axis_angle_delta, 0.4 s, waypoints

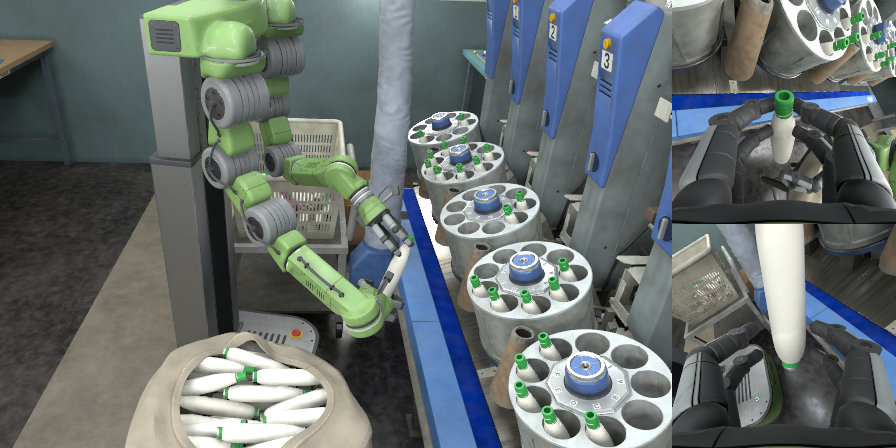R 433 -197 707, 11 88 -46, 91 -27 -30, 57, tips 18 -36 147, 18 37 146, -18 38 146, -18 -35 146. L 479 -132 824, 72 -43 -55, -14 -86 49, 12, tips 18 13 146, 18 -14 146, -18 -20 146, -18 17 146. Base. Camera 464 -1323 1566, -12 86 -50, 99 15 3

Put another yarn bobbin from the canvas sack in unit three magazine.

right position: -0.1 -1.1 0.5; gripper: 5.8; thumb: 0.0 0.0 0.0; index: 0.0 0.0 0.0; middle: 0.0 -0.1 0.0; ring: 0.0 -0.3 0.0
left position: 0.0 0.0 0.0; rotation: -0.82 -0.52 0.24 0.1; gripper: 0.0; thumb: 0.0 -1.4 -0.6; index: 0.0 2.0 -0.9; middle: 0.0 2.4 -1.0; ring: 0.0 -2.2 -0.9
base: 0.0 0.0 0.0
